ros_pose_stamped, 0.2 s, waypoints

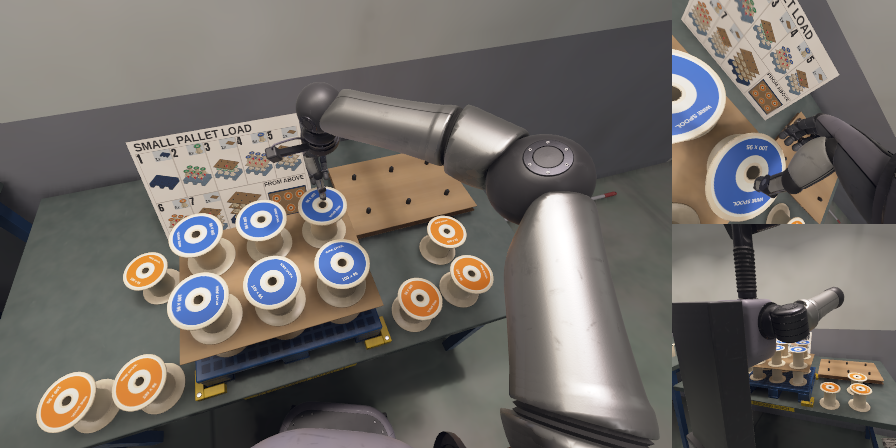R 540 69 287, -31 -16 -94, 88 31 -35, 57, tips 13 1 104, 17 71 105, 4 71 105, -11 72 102. Base. Camera 123 4 757, 57 4 -82, 7 -100 0
pose: {position: {x: 0.5400, y: 0.0690, z: 0.2872}, orientation: {x: -0.564, y: -0.806, z: 0.158, w: 0.084}}
gripper: {position: 0.0571}
thumb: {thumb_x: 0.0126, thumb_y: 0.0013, thumb_z: 0.1040}
index: {index_x: 0.0174, index_y: 0.0714, index_z: 0.1055}
middle: {middle_x: 0.0039, middle_y: 0.0707, middle_z: 0.1051}
ring: {ring_x: -0.0106, ring_y: 0.0715, ring_z: 0.1018}
base: {forward: 0.0000, left: 0.0000, turn_left: 0.000}

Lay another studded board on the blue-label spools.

pose: {position: {x: 0.5395, y: 0.0690, z: 0.2915}, orientation: {x: -0.564, y: -0.806, z: 0.159, w: 0.085}}
gripper: {position: 0.0519}
thumb: {thumb_x: 0.0126, thumb_y: 0.0069, thumb_z: 0.1040}
index: {index_x: 0.0173, index_y: 0.0716, index_z: 0.1049}
middle: {middle_x: 0.0040, middle_y: 0.0705, middle_z: 0.1049}
ring: {ring_x: -0.0105, ring_y: 0.0718, ring_z: 0.1017}
base: {forward: 0.0000, left: -0.0007, turn_left: -0.001}
